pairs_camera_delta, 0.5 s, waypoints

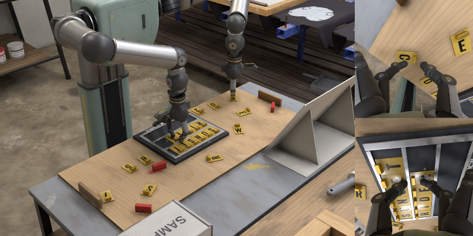R -1 66 1722, -1 84 54, -67 -40 63, 26, tips 0 -23 144, 23 102 130, 0 21 146, -23 100 132. L 240 -112 1998, 4 83 56, -15 56 -81, 27, tips 0 23 145, 23 -102 130, 0 -21 147, -23 -100 132. Base. Camera 987, -3 -86 -51

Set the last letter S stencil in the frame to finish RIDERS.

R: position x=-3 y=-20 z=-19 rotation rx=-0.6 ry=+0.2 rz=-0.3 grip=+1 thumb thumb_x=+0 thumb_y=+0 thumb_z=+0 index index_x=+0 index_y=+0 index_z=+0 middle middle_x=+0 middle_y=+0 middle_z=+0 ring ring_x=+0 ring_y=+2 ring_z=-2 | L: position x=+0 y=+0 z=+0 rotation rx=+0.0 ry=-0.2 rz=-0.4 grip=-1 thumb thumb_x=+0 thumb_y=+0 thumb_z=-1 index index_x=+0 index_y=+0 index_z=+0 middle middle_x=+0 middle_y=+1 middle_z=+0 ring ring_x=+0 ring_y=-3 ring_z=-3 | base forward=+0 left=-1 turn_left=+0.0
